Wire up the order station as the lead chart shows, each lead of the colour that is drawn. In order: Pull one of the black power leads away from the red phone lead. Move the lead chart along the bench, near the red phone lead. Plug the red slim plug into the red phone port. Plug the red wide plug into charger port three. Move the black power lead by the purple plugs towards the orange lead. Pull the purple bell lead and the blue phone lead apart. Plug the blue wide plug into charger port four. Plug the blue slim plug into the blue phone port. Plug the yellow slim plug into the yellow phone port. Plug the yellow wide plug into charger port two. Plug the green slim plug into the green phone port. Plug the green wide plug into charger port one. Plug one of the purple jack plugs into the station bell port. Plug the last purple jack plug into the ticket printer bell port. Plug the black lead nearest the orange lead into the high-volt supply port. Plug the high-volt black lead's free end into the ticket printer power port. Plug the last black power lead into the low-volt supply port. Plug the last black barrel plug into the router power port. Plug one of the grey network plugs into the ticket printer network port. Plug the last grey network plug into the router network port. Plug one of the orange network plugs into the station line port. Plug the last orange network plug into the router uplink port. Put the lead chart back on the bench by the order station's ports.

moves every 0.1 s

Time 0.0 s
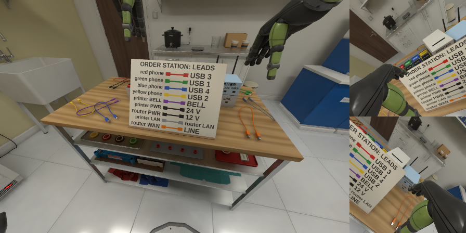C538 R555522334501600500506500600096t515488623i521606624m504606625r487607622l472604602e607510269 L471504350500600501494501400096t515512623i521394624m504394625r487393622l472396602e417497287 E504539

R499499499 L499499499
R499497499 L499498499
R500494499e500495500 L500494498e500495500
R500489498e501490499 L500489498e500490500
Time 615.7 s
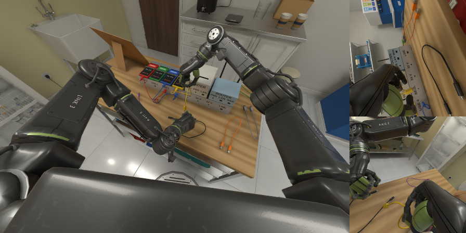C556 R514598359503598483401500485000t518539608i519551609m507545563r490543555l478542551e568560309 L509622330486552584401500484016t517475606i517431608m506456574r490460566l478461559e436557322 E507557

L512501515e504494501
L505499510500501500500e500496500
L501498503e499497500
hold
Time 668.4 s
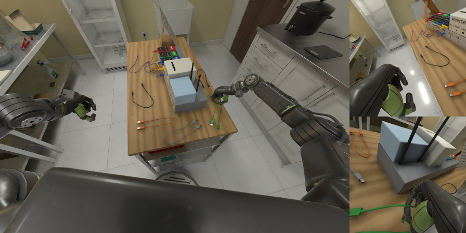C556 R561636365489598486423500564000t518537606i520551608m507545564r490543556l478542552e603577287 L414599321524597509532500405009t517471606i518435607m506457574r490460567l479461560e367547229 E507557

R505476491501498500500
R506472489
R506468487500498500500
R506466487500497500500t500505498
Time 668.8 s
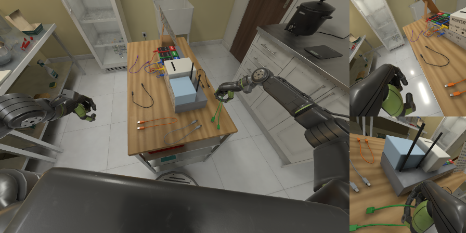C556 R563624361490599487421500562000t518537606i520551608m507545564r490543556l478542552e609572283 L414599321524597509532500405009t517471606i518435607m506457574r490460567l479461560e367547229 E507557

R505465487500497500500i501494497l501500500e512483494
R504465487499497500500t500506497i501493496m500500499e511482494
R502464486499497501500t500504499i500496498
R498463486500496501500t500504498
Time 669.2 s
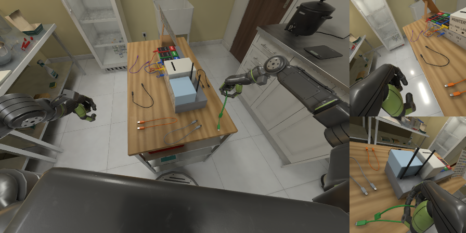C556 R564609355490598486419500558000t518537606i520551608m507545563r490543556l478542551e614566280 L414599321524597509532500405009t517471606i518435607m506457574r490460567l479461560e367547229 E507557

R494460486500496500500t500505498i500495497
R491459485499496500500t500506497i501494496
R489458485500496500500t500505498i501495497
R487458485500496500500t500506497i501494496
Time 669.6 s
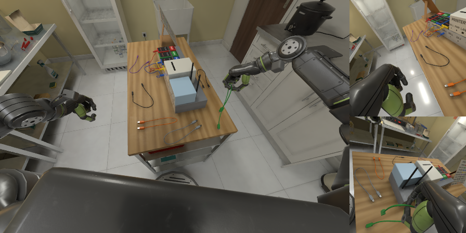C556 R560592350491599486416500554000t518537606i519551608m507545563r490543556l478542551e616560280 L414599321524597509532500405009t517471606i518435607m506457574r490460567l479461560e367547230 E507557

R487458485499495500500t500505498i501495497e500483503
R486458485499495500500t500506498i501494497l500500499e499482504
R484459486500496500500t500504498i501496497e497484506
R481461487500496500500e495483508
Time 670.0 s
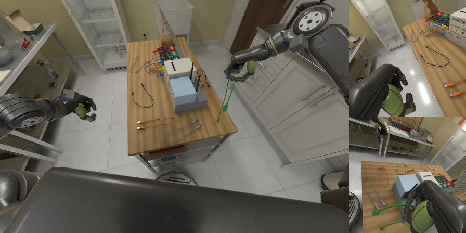C556 R554574344492599485412500548000t518537606i519551608m507545563r490543556l478542551e616552282 L414599321524597509532500405009t517471606i518435607m506457574r490460567l479461560e367547230 E507557

R478465488500496500500i501495497m500500501l501500501e492484511
R476469489500497500500
R474472492499497501500
R472474493499497501500
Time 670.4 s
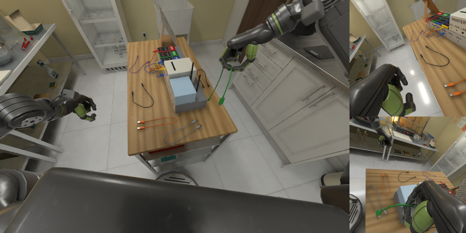C556 R544560340493598484410500544000t518537606i519551608m507545563r490543556l478542551e612546287 L414599321524597509532500405009t517471606i518435607m506457574r490460567l479461560e367547230 E507557

R469477493500497500500
R468478494500498500500
R468478494500498500500
R469479494500498500500
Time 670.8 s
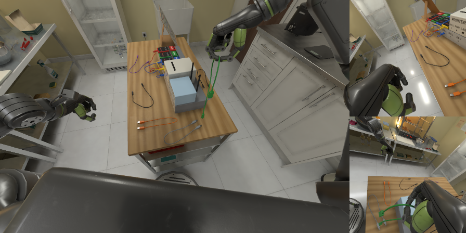C556 R530551337493598484409501540000t518537606i519551608m507545563r490543556l478542551e604540294 L414599321524597509532500405009t517471606i518435607m506457574r490460567l479461560e367547230 E507557

R470480494500498501500
R471480495501498501500e481484511
R475483495501498500500
R479486495500498500500
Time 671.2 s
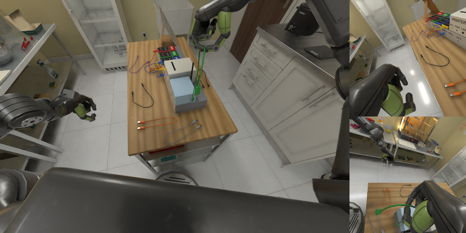C556 R517543336494599484407500537000t518537606i519551608m507545563r490543556l478542551e595534299 L414599321524597509532500405009t517471606i518435607m506457574r490460567l479461560e367547229 E507557

R485489496
R490492497
R495495498
hold
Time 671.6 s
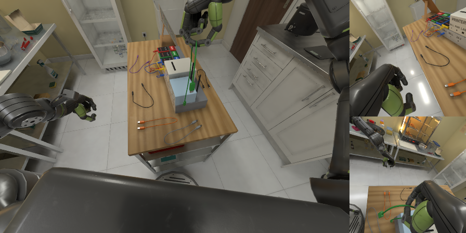C556 R512540335494598484407500537000t518537606i519551608m507545563r490543556l478542551e591531301 L415599321524597509532500405009t517471606i518435607m506457574r490460567l479461560e367547230 E507557

hold
hold
hold
hold
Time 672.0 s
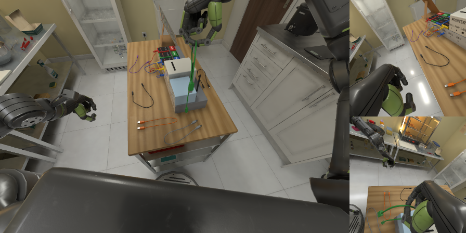C556 R512540335494598484407500537000t518537606i519551608m507545563r490543556l478542551e591531301 L415599321524597509532500405009t517471606i518435607m506457574r490460567l479461560e367547230 E507557

hold
hold
hold
hold
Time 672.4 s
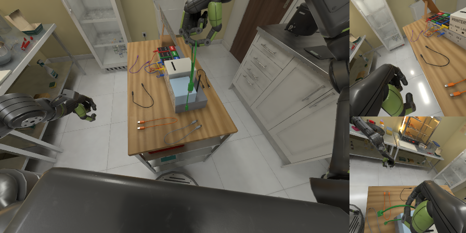C556 R512540335494598484407500537000t518537606i519551608m507545563r490543556l478542551e591531301 L414599321524597509532500405009t517471606i518435607m506457574r490460567l479461560e367547230 E507557

hold
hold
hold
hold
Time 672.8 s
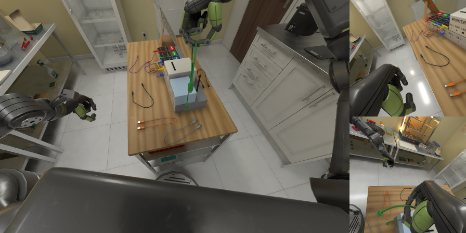C556 R512540335494598484407500537000t518537606i519551608m507545563r490543556l478542551e591531301 L414599321524597509532500405009t517471606i518435607m506457574r490460567l479461560e367547229 E507557

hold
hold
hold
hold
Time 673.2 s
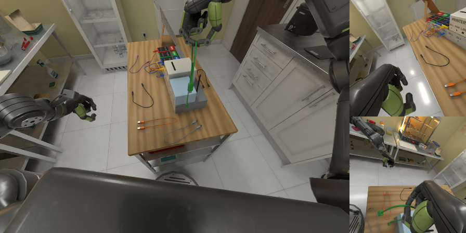C556 R512540335494598484407500537000t518537606i519551608m507545563r490543556l478542551e591531301 L414599321524597509532500405009t517471606i518435607m506457574r490460567l479461560e367547229 E507557

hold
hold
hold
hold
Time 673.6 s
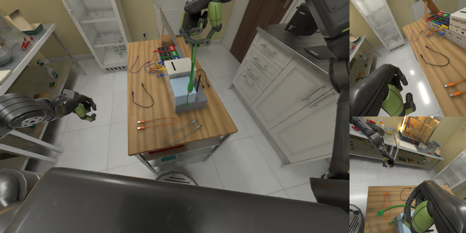C556 R512540335494598484407500537000t518537606i519551608m507545563r490543556l478542551e591531301 L414599321524597509532500405009t517471606i518435607m506457574r490460567l479461560e367547229 E507557

B499502503
B496510512
B491522526
B486534539
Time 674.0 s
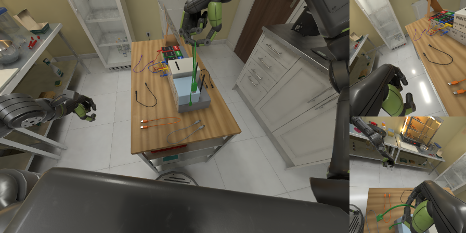C556 R511540335493598483407499537000t518537606i519551608m507545563r490543556l478542551e588531300 L414599321524597509532500405009t517471606i518435607m506457574r490460567l479461560e364547228 E507557

B482542549
B479548556
B478550559
B478549558
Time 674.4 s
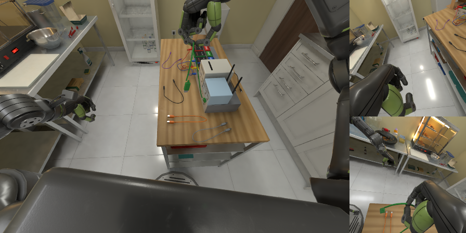C556 R511540334494598484407500537000t518537606i519551608m507545563r490543556l478542551e592531300 L414600320525597509533500405009t517471606i518435607m506457574r490460567l479461560e368547228 E507557

B480543552
B484535542
B489526531
B495514517
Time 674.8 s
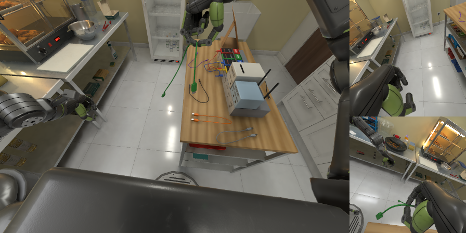C556 R513539335494599484407501537000t518537606i519551608m507545563r490543556l478542551e594532301 L416599321525596509533500405009t517471606i518435607m506457574r490460567l479461560e369547231 E507557

B499505504
B500503493
B500506486
B500510480
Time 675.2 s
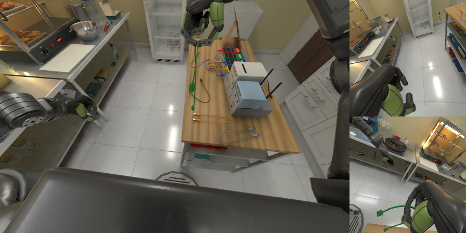C556 R512540335493598483407500537000t518537606i519551608m507545563r490543556l478542551e590532300 L415599321524597509532501405009t517471606i518435607m506457574r490460567l479461560e365547230 E507557

B500515474
B501519467
B501522461
B501525456
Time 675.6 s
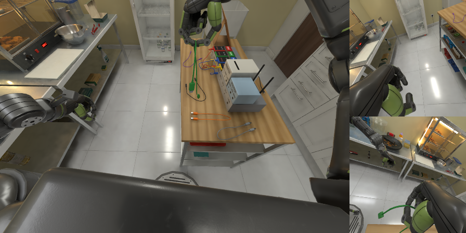C556 R511540335494598484407500537000t518537606i519551608m507545563r490543556l478542551e591531301 L414599321525597509532500405009t517471606i518435607m506457574r490460567l479461560e367547230 E507557

B501528450
B502531444
B502534439
B502536435
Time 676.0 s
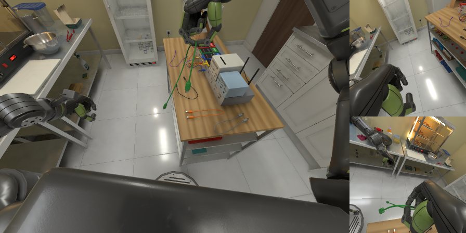C556 R511540335494598484407500537000t518537606i519551608m507545563r490543556l478542551e590531301 L414599321524597509532500405009t517471606i518435607m506457574r490460567l479461560e366547230 E507557

B502538431
B503541428
B503543424
B503544421
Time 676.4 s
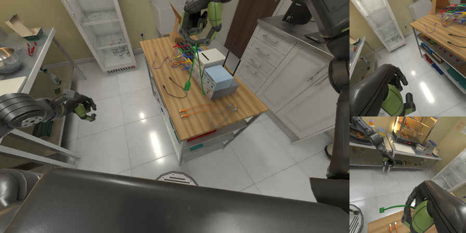C556 R512540335494598484407500537000t518537606i519551608m507545563r490543556l478542551e591531301 L414599321524597509532500405009t517471606i518435607m506457574r490460567l479461560e367547230 E507557

B503545419
B504546417
B504547416
B504547416
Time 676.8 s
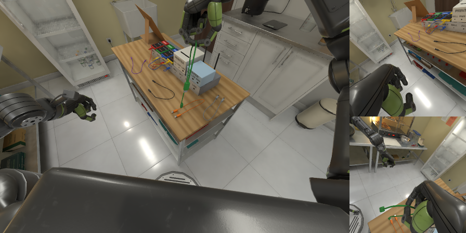C556 R512540335494598484407500537000t518537606i519551608m507545563r490543556l478542551e591531301 L414599321524597509532500405009t517471606i518435607m506457574r490460567l479461560e367547230 E507557

B504547415
B504546416
B503546417
B503545419
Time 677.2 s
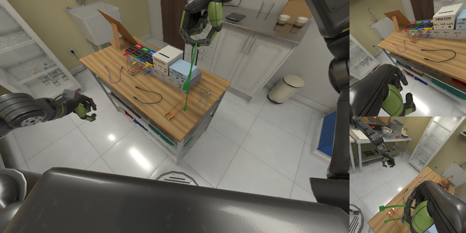C556 R512540335494598484407500537000t518537606i519551608m507545563r490543556l478542551e591531301 L415599321524597509532500405009t517471606i518435607m506457574r490460567l479461560e367547230 E507557

B503544421
B503543424
B503540427
R502499499 B503539430
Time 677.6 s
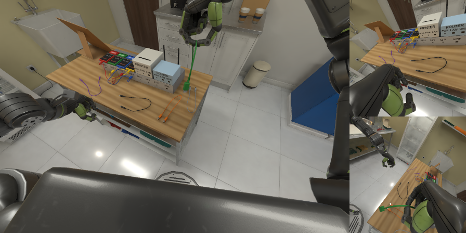C556 R512540335494598484407500537000t518537606i519551608m507545563r490543556l478542551e591531301 L415599321524597509532500405009t517471606i518435607m506457574r490460567l479461560e367547230 E507557

B502536435
B502533440
B502531445
B501528450
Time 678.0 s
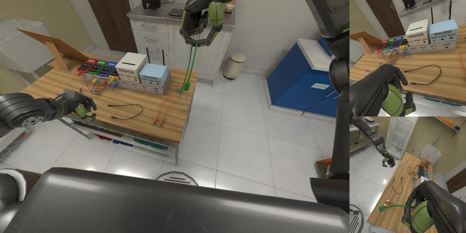C556 R512540335494598484407500537000t518537606i519551608m507545563r490543556l478542551e592531301 L415599321524597509532500405009t517471606i518435607m506457574r490460567l479461560e367547230 E507557

B501525455
B501522461
B500518468
B500514474
